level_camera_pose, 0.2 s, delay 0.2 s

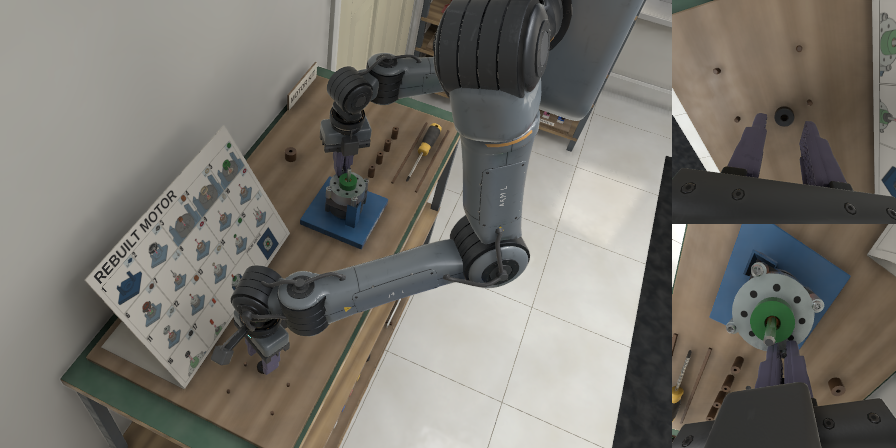R 73 963 941, 0 100 0, -97 0 -25, 7. L -67 1029 522, 0 100 0, -64 0 77, 37. Base. Camera 1087, 5 78 63, 100 -6 0
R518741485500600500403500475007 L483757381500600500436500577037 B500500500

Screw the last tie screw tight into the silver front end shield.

R518740485500600501423500564005
